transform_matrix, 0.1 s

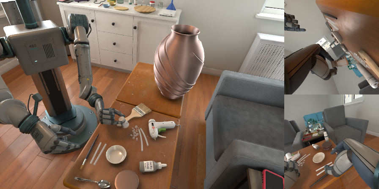R 759 -76 130, 13 74 -66, 99 -16 0, 23, tips 15 18 122, 15 77 123, 6 36 87, -9 31 78, -18 32 70. L 749 126 93, 74 67 -7, -67 74 1, 3, tips 14 -30 121, 17 -63 123, 7 -33 79, -8 -30 71, -17 -31 63. Camera 1169 -124 661, -57 49 -65, 62 78 5
right matrix: 0.105 0.986 0.126 0.759 0.653 -0.164 0.740 -0.076 0.750 0.005 -0.661 0.130; gripper: 0.023; thumb: 0.015 0.018 0.122; index: 0.015 0.077 0.123; middle: 0.006 0.036 0.087; ring: -0.009 0.031 0.078; little: -0.018 0.032 0.070
left matrix: -0.059 -0.670 0.740 0.749 -0.036 0.742 0.669 0.126 -0.998 0.013 -0.068 0.093; gripper: 0.003; thumb: 0.014 -0.030 0.121; index: 0.017 -0.063 0.123; middle: 0.007 -0.033 0.079; ring: -0.008 -0.030 0.071; little: -0.017 -0.031 0.063

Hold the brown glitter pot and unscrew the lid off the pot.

right gripper: 0.024; middle: 0.006 0.036 0.086; ring: -0.009 0.031 0.077
left matrix: -0.066 -0.670 0.739 0.749 -0.041 0.742 0.669 0.126 -0.997 0.014 -0.077 0.092; gripper: 0.000; thumb: 0.018 -0.055 0.111; index: 0.020 -0.037 0.114; middle: 0.007 -0.032 0.075; ring: -0.008 -0.029 0.067; little: -0.016 -0.031 0.059
